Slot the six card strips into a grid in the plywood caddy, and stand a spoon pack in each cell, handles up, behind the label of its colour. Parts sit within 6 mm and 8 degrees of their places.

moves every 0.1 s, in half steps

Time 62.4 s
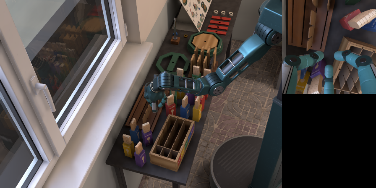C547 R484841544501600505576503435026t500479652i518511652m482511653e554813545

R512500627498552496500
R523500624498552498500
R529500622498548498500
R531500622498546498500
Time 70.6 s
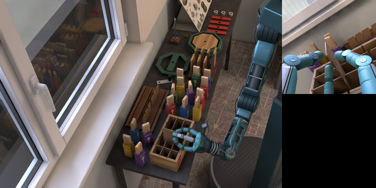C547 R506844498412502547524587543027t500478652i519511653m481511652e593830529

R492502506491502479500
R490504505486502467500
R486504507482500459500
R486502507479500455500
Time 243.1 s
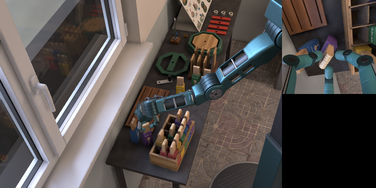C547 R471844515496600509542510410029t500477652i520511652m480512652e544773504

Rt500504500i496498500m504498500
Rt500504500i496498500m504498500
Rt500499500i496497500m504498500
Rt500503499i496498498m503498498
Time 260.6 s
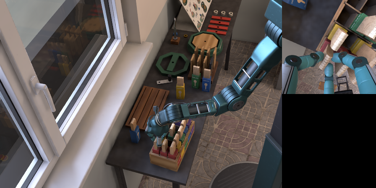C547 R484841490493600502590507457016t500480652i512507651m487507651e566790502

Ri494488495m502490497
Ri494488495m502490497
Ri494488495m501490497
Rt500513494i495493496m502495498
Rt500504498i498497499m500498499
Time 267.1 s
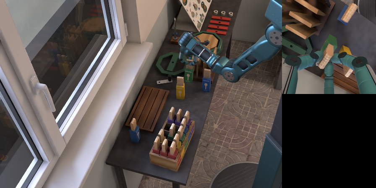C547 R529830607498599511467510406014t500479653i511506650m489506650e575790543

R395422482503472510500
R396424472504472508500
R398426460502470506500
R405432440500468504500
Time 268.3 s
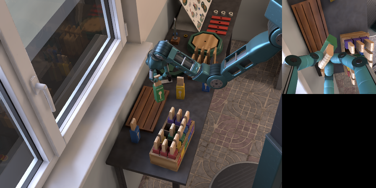C547 R488805552499600502547502412014t500479653i510506650m490506650e553781526

R488500367502440496500
R504508368502440502500
R516516371502442506500
R529522382502446508500
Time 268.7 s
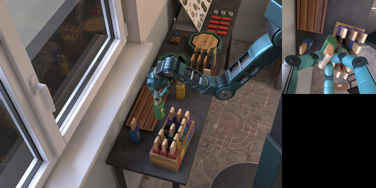C547 R489808524496600504579505439014t500478653i510506650m490506650e559787515

R532526398504452508500
R526530429502466506500
R516532463500482502500
R507520486498494500500
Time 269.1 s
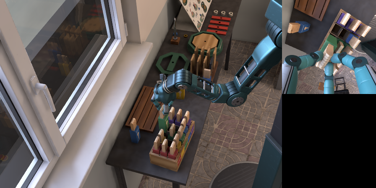C547 R494814511492600505590509457014t500478653i510506650m490506650e569793509

R502508496498498500500
hold
hold
R502502500
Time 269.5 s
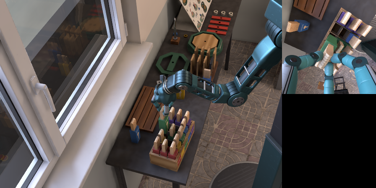C547 R494814511492600504590509458014t500478653i510506650m490506650e570793510

R504506500500498502500
R504516500
R502522500
R500526500
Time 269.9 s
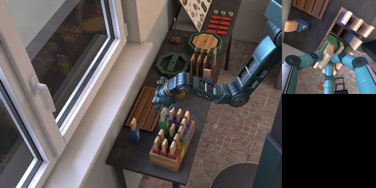C547 R494818511491600504591510459014t500478653i510506650m490506650e572794510

R500526500
R500520500
R502514500
hold
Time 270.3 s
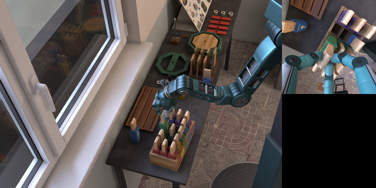C547 R494821511491600504591510459014t500478653i510506650m490506650e574795510

hold
hold
R498502500
R498504500
R498506500
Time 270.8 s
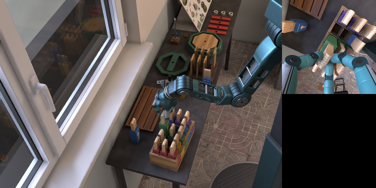C547 R494822511491600504591510459014t500478653i510506650m490506650e574795510

R500508500
R502510500
R502510500
R500506500
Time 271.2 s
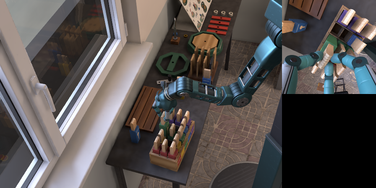C547 R494824511491600504591510459014t500478653i510506650m490506650e575795510

hold
hold
hold
R500510500
R502526500
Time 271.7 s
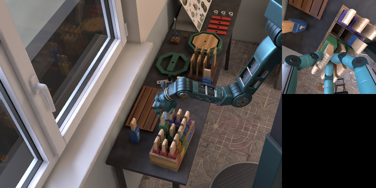C547 R494825511491600504591510459014t500478653i510506650m490506650e575795510

R502542500
R502552500
R500558500
R500556500
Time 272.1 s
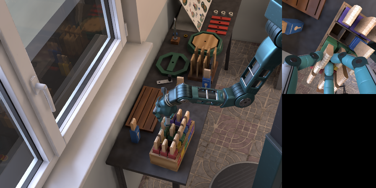C547 R494835511491600504591509459013t500478653i510506650m490506650e578797511

R502542500
R502524500
R500510500
hold
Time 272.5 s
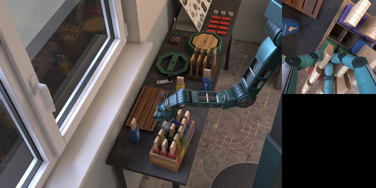C547 R494841511491600504591510459013t500478653i510506650m490506650e580797511

hold
hold
Rt500509496i496498497m504498497
R500498500t500499498i508504501m492504501
Rt500492500i515509503m485509503
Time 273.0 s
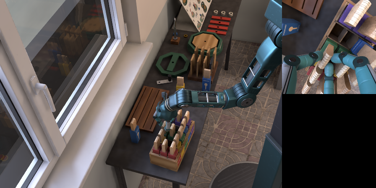C547 R494841511491600504591510459020t500477652i513508650m486508650e580797511

Rt500491500i517510503m483510503
hold
Ri505503500m495503500
Ri501500500m499500500
R500498500
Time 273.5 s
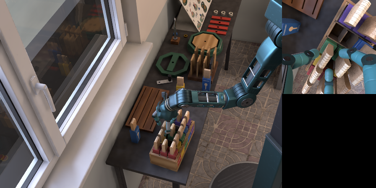C547 R494841511491600504591510459046t500469652i527516652m473516652e580797511

R500484500t500501500
R500466502500502500500
R503440514498510498500
R510426535498520498500
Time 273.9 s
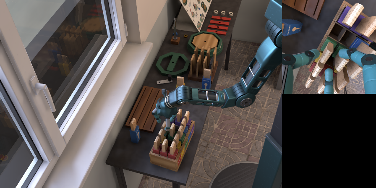C547 R494835512491600504589509456045t500469652i527516652m473516652e578797511

R522444571498534496500
R532474604498546496500
R537492622498556496500
R536498626498560496500
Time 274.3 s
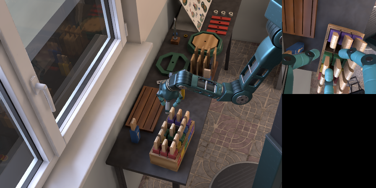C547 R500827531495600504572507431045t500470652i527516652m473516652e577796516

R537500624500564496500
R537500624500568496500
R537500622502570498500
R537500624504568498500
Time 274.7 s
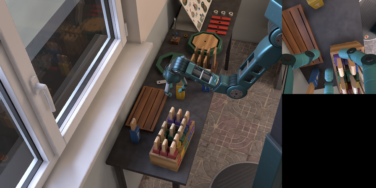C547 R508827557498600505532505405045t500470652i527516652m473516652e574795523

R537502624504564498500
R537504622504558500500
R533516612506550500500
R527530592506540500500
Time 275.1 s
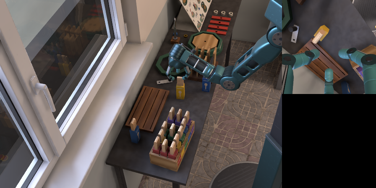C547 R516828582501600507490507401045t500470652i527516652m473516652e570791533

R517544553504526500500
R507548518504514500500
R500532500
R498510498502502500500
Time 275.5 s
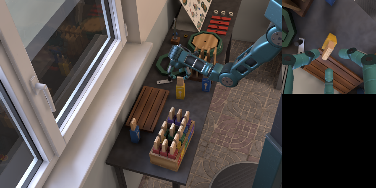C547 R518837589502600509477509403045t500470652i527516652m473516652e570790536

hold
R500500500
R500502500t500503500i498499500m502499500
R500512500t500505500i496498500m504498500
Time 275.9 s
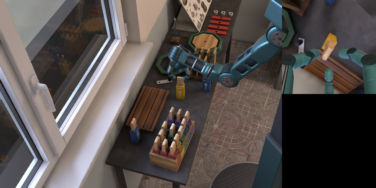C547 R518837589502600509477509403044t500470652i527515652m473515652e570790536

R500522500t500505500i496498500m504498500
R502530500t500505500i496497500m504498500
R502532500t500505500i496497500m504498500
R500526500502500500500t500505500i496497500m504498500
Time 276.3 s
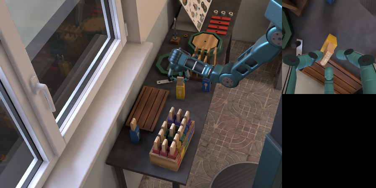C547 R518842589502600509477509403032t500477652i522513653m478513652e570791535

R500516500t500505500i496497500m504498500
R500508500t500505500i496497500m504498500
Rt500500499i499500500m504498500
Rt500503499i497498499m503499499
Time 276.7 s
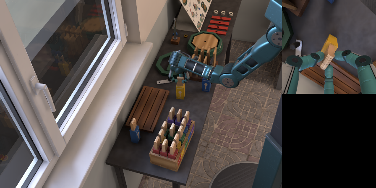C547 R518844589502600510477510403025t500480653i519511653m482510653e571791535

Rt500508497i491495496m508495496
Rt500513494i485491492m513492492
Rt500514493i485491491m515491491
Rt500515493i489493494m513492493
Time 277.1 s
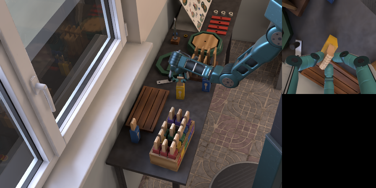C547 R518845589502600510477510403017t500480652i513508650m486508650e571791535

Rt500514493m509494495
Ri491494495m509494495
Rt500515493i491493495m508494495
R500496500i492493495m508493495
R500476498i492493495m508493495
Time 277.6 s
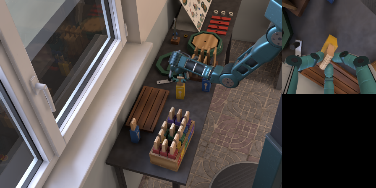C547 R518844589502600510477510403017t500480652i513508650m486508650e571791535

R496452492498498498500i492493495m508493495
R489424477498486494500i492492495m507492496
R482404463496470492500i493492495m507492496
R479394451496456494500i493492495m507492496
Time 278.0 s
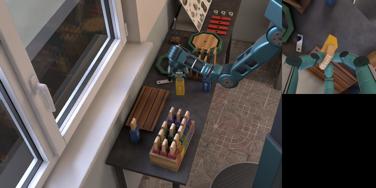C547 R516830585504600509487509401017t500480652i513508650m486508650e569790534

R478394441500448496500i493491495m507491495
R478400429506440504500i493491495m506491495
R479412419509434511500i494491495m506491495
R482430405513434517500i494491496m506491496
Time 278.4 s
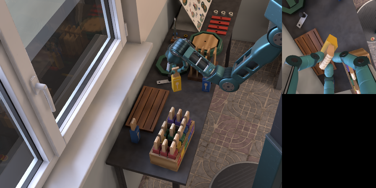C547 R511809571498599513528513405017t500480652i513508650m486508650e569792528

R482450395517434519500t500516493i494491496m505491496
R481468385519436519500i494490496m505491496
R481478379519438517500i495490496m505490496
R481484377515446511500i495490496m505490496
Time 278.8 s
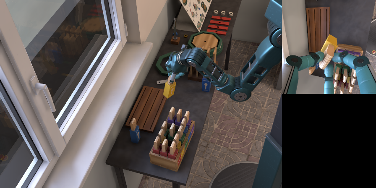C547 R507801548477595521564531430017t500480652i513508651m486508650e579797518

R479484379510452503500i495490495m505490496
R477484378503462490500t500516492i495490495m504490496
R475484378493468480500i496490496m504490496
R473486380484476473500i496490496m504490496
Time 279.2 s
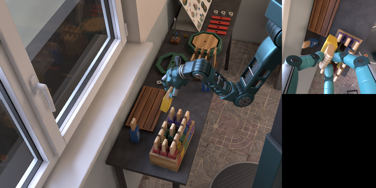C547 R503798525474595519581532451017t500480652i513508651m486508650e576796510

R473490382480484469500i496490496m504490496
R479512391483490477500i497490496m503490496
R484538407489496485500i497490496m503490496
R493560443i497490496m503490496
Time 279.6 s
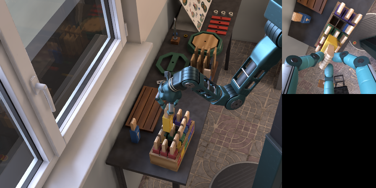C547 R498801499491599505590510458017t500480652i513508650m486508650e565790503

R499568478i497490496m503490497
R502564500i497490496m503490497
R500548504t500517492i497490497m503490497
R500526502i497490497m503490497
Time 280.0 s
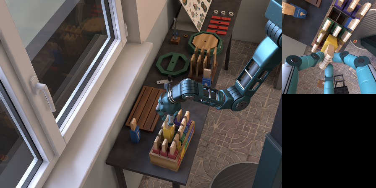C547 R498812496492600504590509458017t500481652i513508650m486508650e571793503

R500508500i497490497m503490497
Ri497489497m503490497
Ri497489497m503490497
Ri497489497m503490497
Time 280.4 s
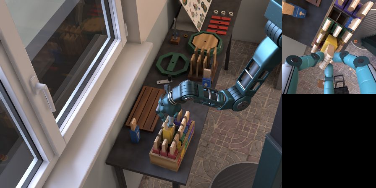C547 R498814496492600504590509458017t500481652i514508651m486508650e572793504

R500502502i497489496m503490497
R498506500498500500500i497489496m503490497
R500514500i497489496m503490497
R500522500i497490496m503490496
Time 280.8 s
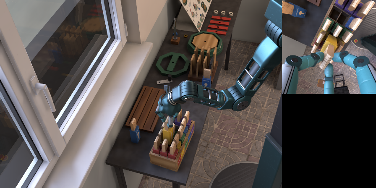C547 R498815496492600503590509458017t500481652i513508651m486508651e572794504

R500526500i497490496m503490496
R500526500i497490496m503490496
R500520500i497490497m503490497
R502514500i497490497m503490497
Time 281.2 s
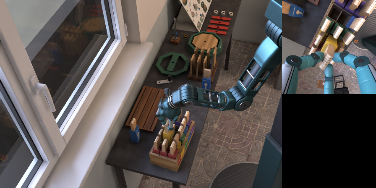C547 R498820496492600503590509458017t500481652i514508651m486508650e574795505

Ri497490497m503490497
R500502500i497490497m503490497
Ri497490497m503490497
Ri497490496m503490496
Ri497490496m503490496
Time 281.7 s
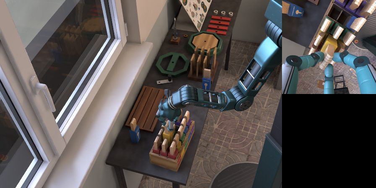C547 R498822496492600503590509458017t500481652i514508651m486508650e575795505

R502500500i497490496m503490496
R504502502500502498500i497490497m503490497
R504506502i497490497m503490497
R502510500i497490497m503490497
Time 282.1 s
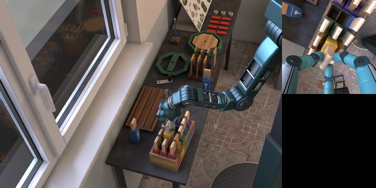C547 R498822497493600503590508457017t500481652i514508651m486508650e575795505

R502512500i497490497m503490497
R500510500i497489497m503490497
Ri497489497m503490497
Ri497489496m503490496
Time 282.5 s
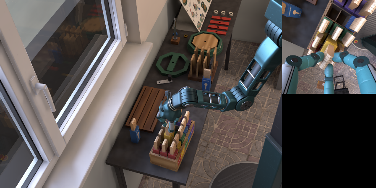C547 R498824497493600503590508457017t500481652i514508651m486508650e576795505

Ri497489496m503490497
Ri497489496m503490497
R500500500i497490496m503490497
R500512500i497490496m503490496
R500526500i497489496m503490496
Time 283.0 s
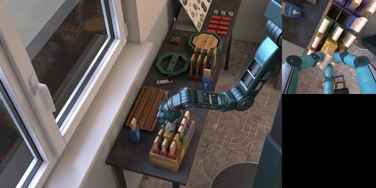C547 R498826496493600503590508457017t500481652i514508651m486508650e576795505

R500540500i497489497m503490497
R500552500i497489497m503490497
R500558500i497489497m503490497
R500556500i497489496m503490497
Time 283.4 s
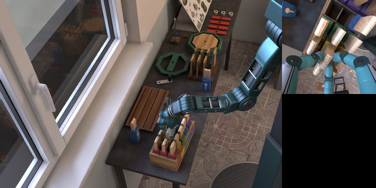C547 R498836496493600503590508457017t500481652i514508651m486508650e579796506

R500540500500500500500i497489496m503490497
R500526500i497489496m503490497
Ri497489496m503490496
Ri497489496m503490496
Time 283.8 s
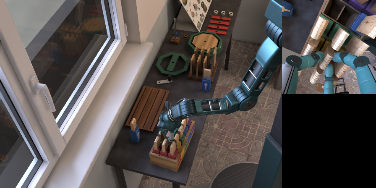C547 R498841496493600504590507457017t500481652i514508651m486508650e580797506

Ri497489496m503490496
Ri497489496m503490497
Rt500513494i496494497m503494498
Rt500504498i499497499m501497499
R500498500t500499500i501500500m499500500
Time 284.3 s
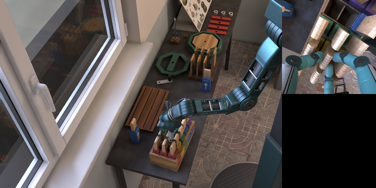C547 R498841496493600504590508457019t500479653i514508651m486508650e580797506

R500492500t500499500i501501500m499501500
R500484500t500499500i502501500m498501500
R500480500
R500482500
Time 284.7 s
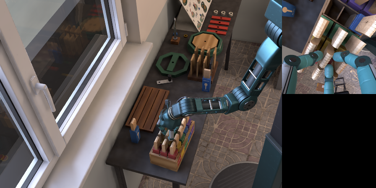C547 R498838496493600504590508457023t500477653i516509651m484509651e579797506

hold
R500496500i502501501m499501501
Ri503502501m498501501
Ri503502501m497502501
R500496500t500498500i504502501m496502501
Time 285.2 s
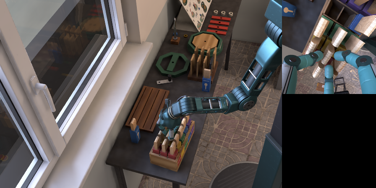C547 R498837496493600504590508457027t500478653i518511652m482511652e579797506

R500478500t500492500i508505501m492505501
R494460504502498504500t500492500
R464458524505498510500
R431470546507496518500m497502500
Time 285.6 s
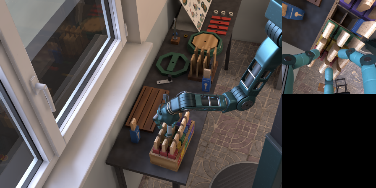C547 R493830499488599506590513458043t500470653i526515653m474515652e577796506

R408484561509496525500i501501500
R402496566512494527500
R400502566512494529500
R402506564512494529500
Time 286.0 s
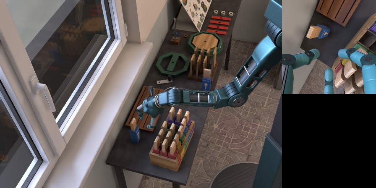C547 R472829513470595512587532464045t500469653i527515653m473516652e570793509

R414518557510496527500
R431532546509496521500
R458540528505496514500
R479540511
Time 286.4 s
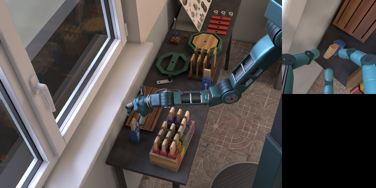C547 R459835521459590516584544468045t500469653i527515653m473516652e564790511

R494528502
hold
hold
hold
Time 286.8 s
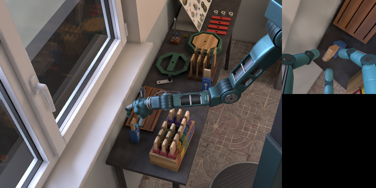C547 R459838521458589516583545468045t500469653i527515653m473516652e563790512

R498512500500502502500
R496524500
R494534502
R494534502
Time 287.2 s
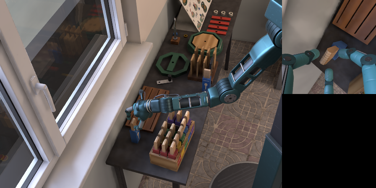C547 R458843521457589516583546467045t500469653i527515653m473516652e562789511

R494526502
R496516502
hold
hold
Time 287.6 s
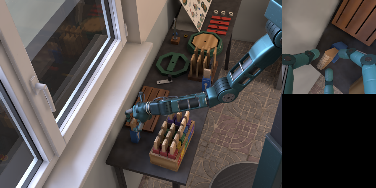C547 R457846522457589516583546467045t500469653i527515653m473516652e561788511

hold
Rt500506500i495497500m504498500
hold
Rt500506500i495497500m504498500
Rt500506500i495497500m504498500
